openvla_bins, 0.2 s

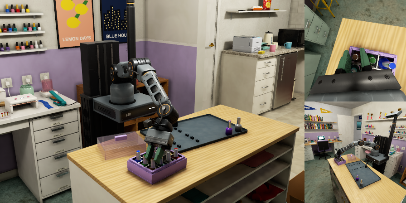R 3 210 1120, -32 86 -39, -89 -13 44, 26. Base. Camera 622, 0 -95 -30

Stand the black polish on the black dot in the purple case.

128 116 125 128 128 128 71 128 128 128
